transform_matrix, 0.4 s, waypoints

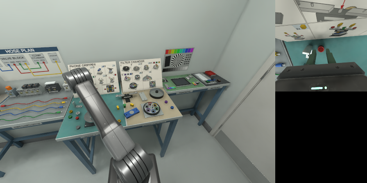R 665 394 43, 0 0 -100, 13 -99 0, 33. Base. Camera -81 -4 648, 79 -6 -62, -8 -100 0
matrix: 0.991 0.134 0.000 0.665 0.134 -0.991 -0.004 0.394 -0.001 0.004 -1.000 0.043; gripper: 0.033
base: 0.000 0.000 0.000

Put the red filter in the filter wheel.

matrix: 0.993 0.121 -0.004 0.665 0.121 -0.993 -0.004 0.394 -0.004 0.004 -1.000 0.021
